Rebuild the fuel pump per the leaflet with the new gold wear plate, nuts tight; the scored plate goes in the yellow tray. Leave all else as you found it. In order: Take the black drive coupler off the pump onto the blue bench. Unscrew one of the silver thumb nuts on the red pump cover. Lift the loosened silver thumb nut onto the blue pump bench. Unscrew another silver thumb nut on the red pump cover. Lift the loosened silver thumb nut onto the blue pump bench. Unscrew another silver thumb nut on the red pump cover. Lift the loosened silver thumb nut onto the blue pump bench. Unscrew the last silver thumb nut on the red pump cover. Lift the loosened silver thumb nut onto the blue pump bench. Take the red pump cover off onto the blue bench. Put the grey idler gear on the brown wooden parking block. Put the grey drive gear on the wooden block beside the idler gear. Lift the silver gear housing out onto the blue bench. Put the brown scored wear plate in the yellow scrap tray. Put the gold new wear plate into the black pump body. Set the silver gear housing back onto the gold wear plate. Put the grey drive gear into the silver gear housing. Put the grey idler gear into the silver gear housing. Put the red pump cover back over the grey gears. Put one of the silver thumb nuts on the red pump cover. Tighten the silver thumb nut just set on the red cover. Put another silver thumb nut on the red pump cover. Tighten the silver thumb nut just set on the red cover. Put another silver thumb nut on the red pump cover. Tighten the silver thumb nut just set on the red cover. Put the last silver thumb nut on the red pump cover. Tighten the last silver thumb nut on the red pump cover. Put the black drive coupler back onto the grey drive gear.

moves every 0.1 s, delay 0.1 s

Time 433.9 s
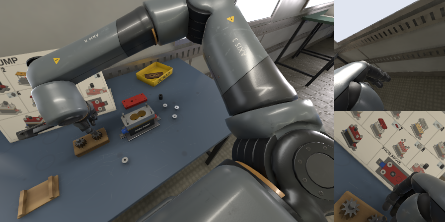C548 R429596314500600499448501585017t517530624i525563625m506563625r487540567e518515328 L343571211500600499598500478096t517513622i529394623m506393625r482393621e410578148

R500516500
R500515500t500504500i500497500m500496500
R500511500t500507500i500495500m500494500
R500506500
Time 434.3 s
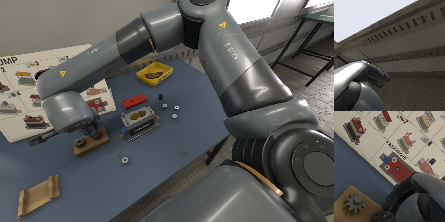C548 R429603314500600499448501585015t517531624i525562625m506562625r487540567e516518329 L343571211500600499598500478096t517513622i529394623m506393625r482393621e410578148

R500502500t500506500i499495500m500494500
R500501500500501501500t500502500i500495500m500494500
Rt500501500i499495500m500494500
R501501500500500500500t500504499i500499500m500498499
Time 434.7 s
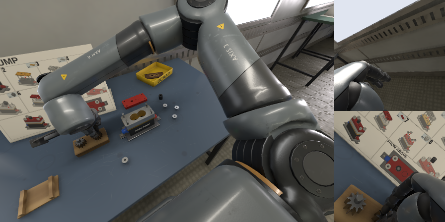C548 R429604314499600500449500586005t517535625i524557625m506556626r487540567e515518329 L343571211500600499598500478096t517513622i529394623m506393625r482393621e409578148

R501501499t501515495i500495498m500495497r500500499
Rt503526489i499490495m500491494r500500497
Rt504532486i499486494m500487493
Rt504529487m500486492r500500497
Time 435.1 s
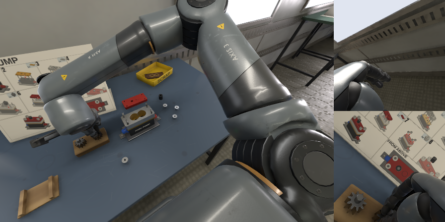C548 R429604314500600500448500586001t517538623i524556625m506556625r487541565e515518329 L343571211500600499598500478096t517513622i529394623m506393625r482393621e410578148

R500499500t503524490i499488495m500487493r500500497
R500494500t502519492i499490496m500489494r500500497
R500488500r500500497
R500481500r500500497
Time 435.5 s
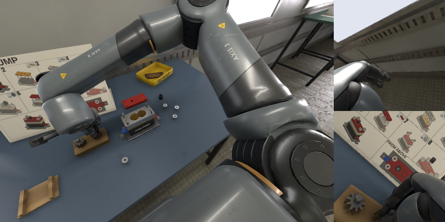C548 R429602314500600499448500586001t517538623i524556625m506556625r487541561e516518329 L343571211500600499598499478096t517513622i529394623m506393625r482393621e410578148

R501475500
R507469503t502522491i499489496m500488494r500501497
R514466505500499500500t503525489i499488495m500487493
R526466509t503528488i499486494m500486492
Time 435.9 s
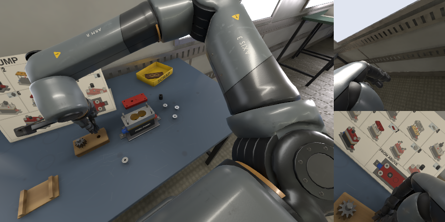C548 R431591315500600500448500586001t517538623i524556625m506556625r487541558e520514328 L343571211500600499598499478096t517513622i529394623m506393625r482393621e410578148

R537466513r500501499
R543469515t503527488e555490498
R545471516500499499500m500485492r500501499e558494495
R545478516e557501493
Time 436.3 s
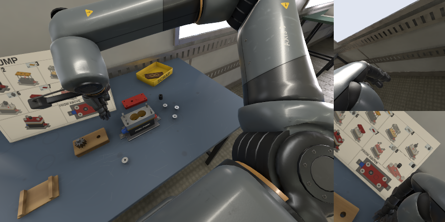C548 R447577321499600500447500585001t517539623i524556624m506556625r487542557e540509328 L343571211500600499598499478096t517513622i529394623m506393625r482393621e410578148

R544485515499499500500e554506490
R536496513
R526508510
R515522506500500499500
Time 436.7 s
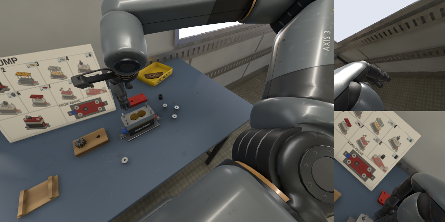C548 R463572327499600499446500584001t517539623i524556624m506556625r486543556e563511325 L343571211500600499598500478096t517513622i529394623m506393625r482393621e409578148

R506531502
R501527500
R500518500
R501509500
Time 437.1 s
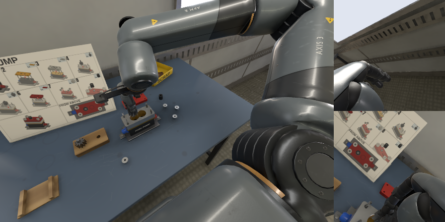C548 R466584328500600499446501584001t517539623i524556624m506556625r486543556e566515326 L343571211500600499598499478096t517513622i529394623m506393625r482393621e410578148

hold
hold
hold
R499501500502499499500
R499502499504499499500
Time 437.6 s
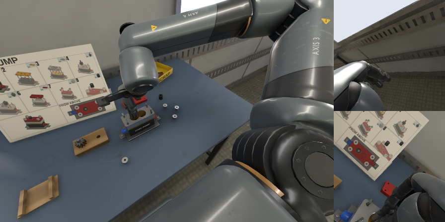C548 R466585328500600499446501584001t517539623i524556624m506556625r486543556e565515327 L343571211500600499598500478096t517513622i529394623m506393625r482393621e410578148

R499503499
R500504500
R501505500
R501505500
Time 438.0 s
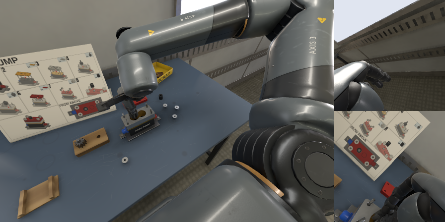C548 R466587328501600503446498584001t517539623i524556624m506556625r486543556e563515327 L343571211500600499598500478096t517513622i529394623m506393625r482393621e410578148

R500505500
R500505500
R500505500
R500505500
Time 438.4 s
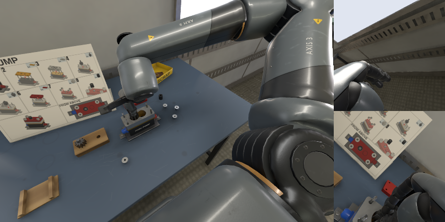C548 R466589328501600503446498584001t517539623i524556624m506556625r486543556e563516328 L343571211500600499598500478096t517513622i529394623m506393625r482393621e410578148

R500506500
R500507500
R500506500
R500505500
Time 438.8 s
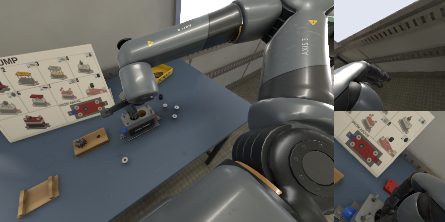C548 R466592327501600502446498584001t517539623i524556624m506556625r486543556e562517328 L343571211500600499598500478096t517513622i529394623m506393625r482393621e410578148

R500503500
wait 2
R500501501t502514495i499493497m500492496
Rt500499500i500499500m500499500
Ri500501500m500501500
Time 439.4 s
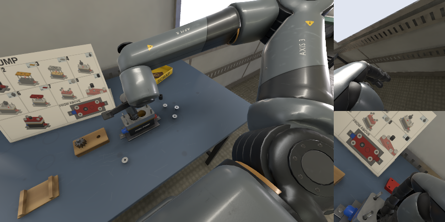C548 R466593328500600503446498584001t517538624i524556624m506556625r486543556e561517329 L343571211500600499598500478096t517513622i529394623m506393625r482393621e409578148

R500499500t500499500i500502500m500502500
R500492500t500499500i500502500m500503500e500494496
R500483500t500498500i500503500m500503500
R499473499t500493499i501507499m500507499r500499504
R497470498i501505500m500505500r500499505
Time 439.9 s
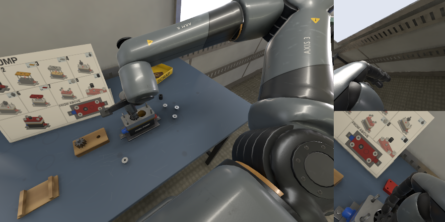C548 R466590327500600503446498584007t517535624i525559625m506559625r486543556e562515327 L343571211500600499598500478096t517513622i529394623m506393625r482393621e410578148

R490476495t500495500m500503500r500500506
R480485491r500499506
R465497486499500499500r500499505
R453507481499501500500e440492507
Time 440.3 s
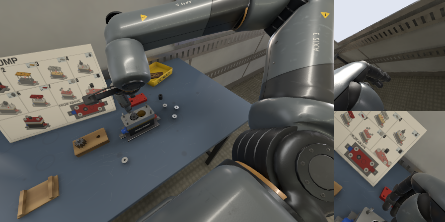C548 R461580325500600503446498584018t517529623i525564625m506564625r487542562e559512327 L343571211500600499598500478096t517513622i529394623m506393625r482393621e409578148

R446517477r500499502e431496504
R444522476499501501500e429502500
R445526477499501501500
R449528478
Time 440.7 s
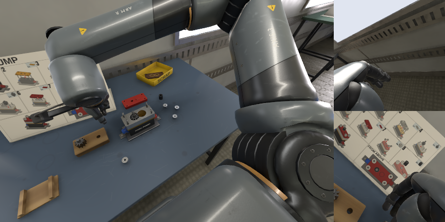C548 R440586316501600501447500585018t517529624i525564625m506564625r487540566e531511329 L343571211500600499598500478096t517513622i529394623m506393625r482393621e410578148

R458525482
R466520486500501501500
R476514490
R485509494
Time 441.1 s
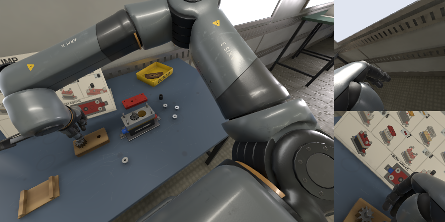C548 R421596308501600500448501585018t517529624i525564625m506564625r487540566e508517325 L343572211500600499598500478096t517513622i529394623m506393625r482393621e410578148

hold
R499501500
R500500500499500501500
hold
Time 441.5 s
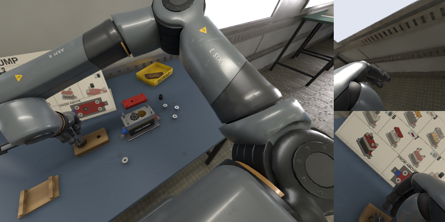C548 R417599306501600500448500586018t517529624i525564625m506564625r487540566e504519323 L343571211500600499598500478096t517513622i529394623m506393625r482393621e410578148

hold
R500502499
R500506499
R500510499
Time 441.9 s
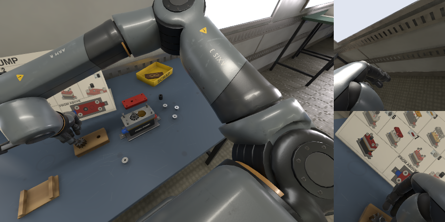C548 R416599306500600499448501586018t517529624i525564625m506564625r487540566e504519323 L343571211500600499598500478096t517513622i529394623m506393625r482393621e410578148

R500512499t500503500i500497500m500496500
R501510500t500506500i500495500m500494500
R501505500i500495500m500494500
R500502500t500505500i499494500m500494499
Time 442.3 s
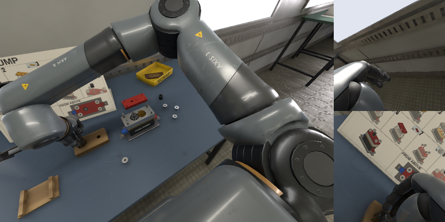C548 R416603306500600499448501586013t517531624i525562625m506561625r487540566e503521324 L343571211500600499598500478096t517513622i529394623m506393625r482393621e410578148

Rt500505500i499494500m500494500
Rt500505500i499494500m500499500
R501501500500499500500t500502499i500497499m500499499
R501501500t501512496i500495498m500494497r500500499
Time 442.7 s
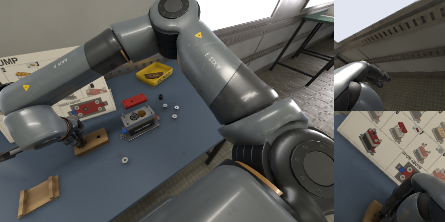C548 R416604306500600500448500586005t517535624i524556625m506556626r487540566e502521324 L343571211500600499598500478096t517513622i529394623m506393625r482393621e410578148

Rt503522491i499490495m500489494r500500497
Rt503525490i499488495m500487494
R500500500t502519492i499491496m500490495r500500497
R500499500r500500497
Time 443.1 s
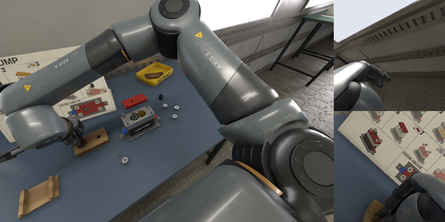C548 R416604306500600500447500585001t517537623i524554624m506556625r487540564e503521324 L343571211500600499598500478096t517513622i529394623m506393625r482393621e410578148

R500494500
R500488500r500500497
R500481500
R501476500t502518493r500500497
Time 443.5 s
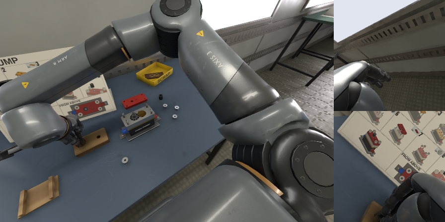C548 R416602306500600499448501585001t517538623i524555624m506556625r487540561e504520324 L343571211500600499598499478096t517513622i529394623m506393625r482393621e410578148

R506472502t503521492i499490496m500488494r500501498
R513470506t503523490i499489495m500487493r500501498
R525472512500501500500t503526489i499488495m500486493
R537475517500502500500r500501499
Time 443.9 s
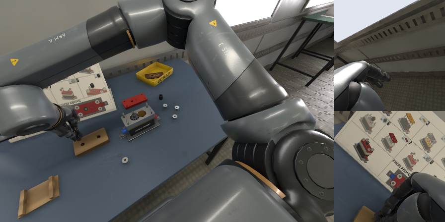C548 R419590307500600500448500585001t517538623i524554624m506556625r487541558e509515324 L343572211500600499598499478096t517513622i529394623m506393625r482393621e410578148

R544477520m500486492
R545476521499501500500m500485492r500501499
R546477521500502500500e556491502
R547479521500502499500
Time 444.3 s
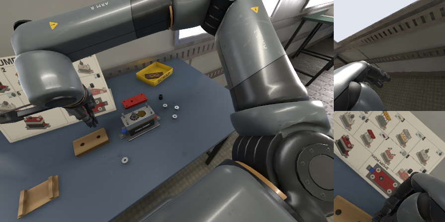C548 R436580315499600499449500586000t517538623i524554624m506556625r487542557e530510328 L343571211500600499598499478096t517513622i529394623m506393625r482393621e410578148

R547481522500502499500
R548485523
R547490522499502499500
R543494520
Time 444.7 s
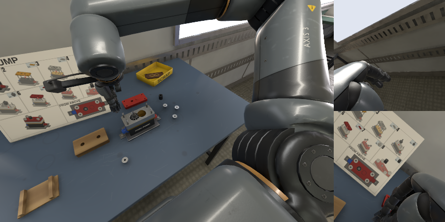C548 R457571325499600500451500587000t517538623i524554624m506556625r487542557e555510327 L343571211500600499598499478096t517513622i529394623m506393625r482393621e410578148

R533503515500501499500
R522514510
R512526506e510506498
R504533503
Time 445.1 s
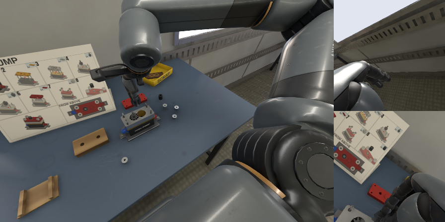C548 R471573331499600499453500588000t517538623i524554624m506556625r487542557e572515323 L343571211500600499598500478096t517513622i529394623m506393625r482393621e409578148

R501528501500501500500
R500519500
R500508499
R500502499
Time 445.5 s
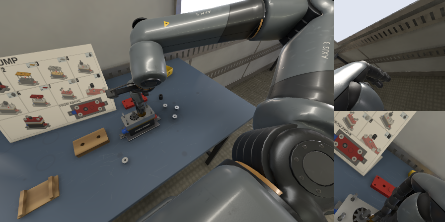C548 R473585332500600499454501589000t517538623i524554624m506556625r487542557e571517325 L343571211500600499598500478096t517513622i529394623m506393625r482393621e410578148

hold
hold
R500500500502499500500
R499502499503499499500
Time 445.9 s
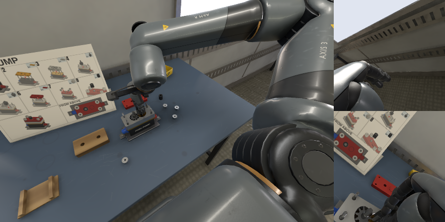C548 R472586332500600499454500589000t517538623i524554624m506556625r487542557e571518325 L343571211500600499598500478096t517513622i529394623m506393625r482393621e410578148

R499503499
R500504499501500500500
R501505500
R501505500
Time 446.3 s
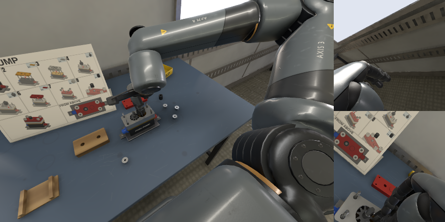C548 R472587332500600502453498588000t517538623i524554624m506556625r487542557e570518326 L343571211500600499598500478096t517513622i529394623m506393625r482393621e410578148

R500505500m500484491r500501500
R500505499
R500505499
R500505500
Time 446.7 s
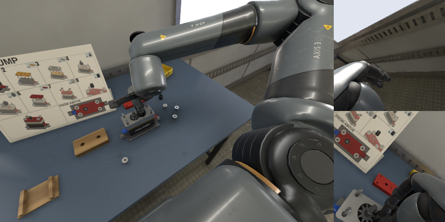C548 R472590332500600502453498588000t517538623i524554624m506556625r486543557e569518326 L343571211500600499598500478096t517513622i529394623m506393625r482393621e410578148

R500505500
R500506500
R500506500
R500506500
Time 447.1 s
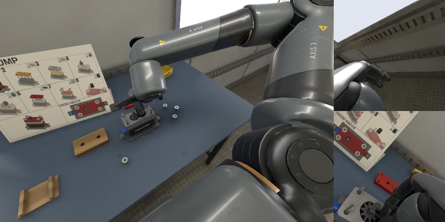C548 R472592332500600502453498588000t517538623i524554624m506556625r486543557e568519327 L343571211500600499598500478096t517513622i529394623m506393625r482393621e410578148

hold
hold
hold
R500500500t502519492i499491496m500488493
Rt501507498i500497499m500496498
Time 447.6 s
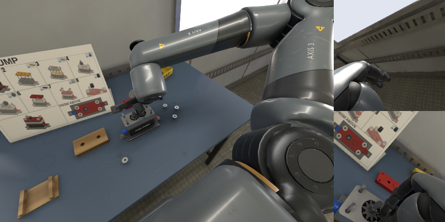C548 R472593332500600502453498588000t517538623i524554624m506556625r486543557e568519327 L343571211500600499598500478096t517513622i529394623m506393625r482393621e410578148

Rt500499500i500501500m500501500
R500499500t500499500i500501500m500501500
R500492500t500499500i500502500m500502500
R500483500t500498500i500502500m500502500
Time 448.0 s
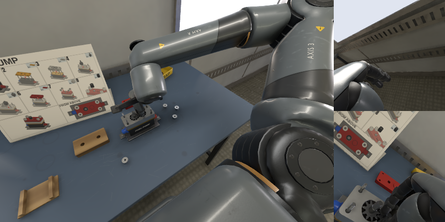C548 R472593332500600502453498588005t517536623i524556624m506558625r486543557e568519327 L343571211500600499598500478096t517513622i529394623m506393625r482393621e410578148

R500474501t500495500i501506500m500506500r500499502
R499470503t500498500i500503500m500502500r500499505
R496475510500499500500t500493500i501508500m500506499r500499505e503493494
R492484520t500489500i501511500m500510499r500499505
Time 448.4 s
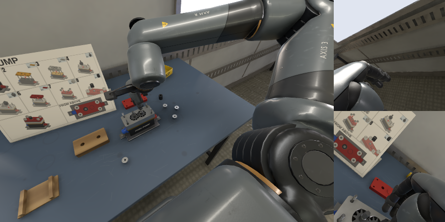C548 R472582333500600502453498588012t516533623i525560624m506562625r487542560e570517325 L343571211500600499598500478096t517513622i529394623m506393625r482393621e410578148

R486495533499498500500t500484500i502516500m500515500r500499505
R481506545498497500500t500482500i502518500m500518500r500499504
R478518550499497500500t500481500i502518500m500518500r500499503
R479528549500497500500t500486500i501514500m500513500
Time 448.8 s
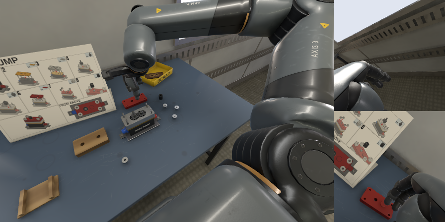C548 R465581348500600500450500587047t517516624i526579624m506579625r487541565e567518327 L343571211500600499598500478096t517513622i529394623m506393625r482393621e409578148

R482539543500498501500i501508500m500508500e476515515
R486546534500498501500r500500501e479516513
R489543526e482516511
R492536520500499501500
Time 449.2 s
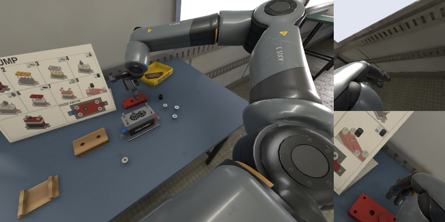C548 R458598365501600500447501585068t516505624i527589624m506589625r487540566e557524333 L343571211500600499598500478096t517513622i529394623m506393625r482393621e410578148

R495525513
R497516508
R498507503
R500503501
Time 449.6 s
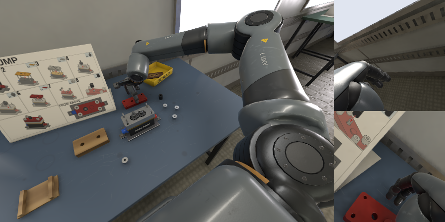C548 R456607371500600499446501584069t516504623i527589624m506590625r487540567e552529336 L343571211500600499598500478096t517513622i529394623m506393625r482393621e410578148

hold
R500500500
hold
R500502500
R500506500
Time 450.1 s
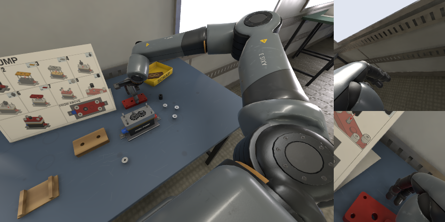C548 R455608371500600500446500584069t516504623i527589624m506590625r487540567e552529336 L343571211500600499598500478096t517513622i529394623m506393625r482393621e410578148

R500512500
R500516500t500504500i500496500m500497500
R501513500t500509500i499491500m500492500
R501507500t500502500i500499500m500499500
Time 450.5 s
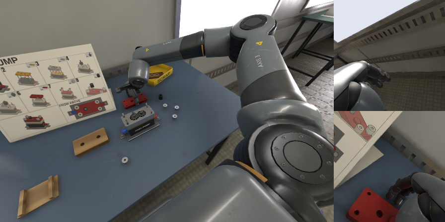C548 R455613371500600500446500584066t516506624i527587624m506588625r487540567e551531337 L343571211500600499598500478096t517513622i529394623m506393625r482393621e410578148

R500502500500499500500t501508500i500496500m500496500r500500499
Rt501517499i499492500m500492499r500500497
R500500500t502527496i499486499m500487498
Rt502526496i499487499m500488498r500500497
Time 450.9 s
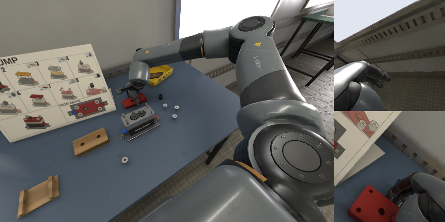C548 R455614371500600500446500584054t517513624i527583625m506583624r487540565e551532337 L343571211500600499598500478096t517513622i529394623m506393625r482393621e409578148

Rt502527494i499485498m500487497r500500497
Rt502526495r500500497
R500499500r500500497
R500492500r500500497
R501482498
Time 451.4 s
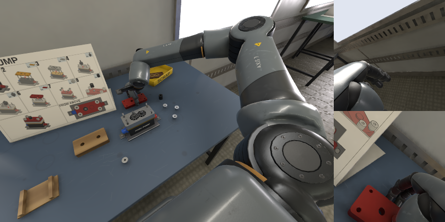C548 R456614371500600500446500584052t516514624i527582625m506582624r487540561e551532337 L343571211500600499598500478096t517513622i529394623m506393625r482393621e410578148

R502468493r500501497
R504456486
R507448478
R511448470r500501499e519476486
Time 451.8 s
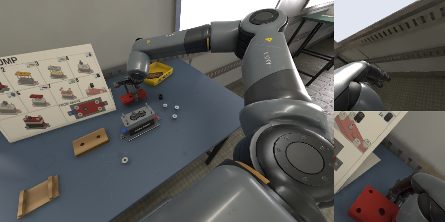C548 R456602368500600500446500584052t516513624i527582625m506582624r487541558e555527335 L343571211500600499598499478096t517513622i529394623m506393625r482393621e410578148

R513457464
R514469459
R515483454
R516492452
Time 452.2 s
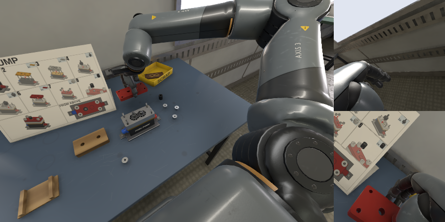C548 R462584353499600500446500584052t516513624i527582625m506582624r487542557e564519329 L343571211500600499598499478096t517513622i529394623m506393625r482393621e410578148

R515498456
R513500463
R509500475
R506500484
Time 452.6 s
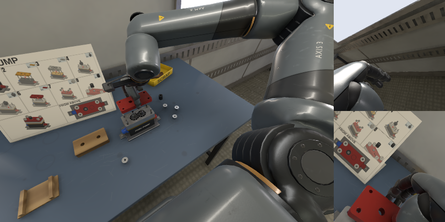C548 R468582335499600500446499584052t516513624i527582625m506582624r487542557e569518326 L343571211500600499598499478096t517513622i529394623m506393625r482393621e410578148

R502500492t504527495r500501499
hold
hold
hold
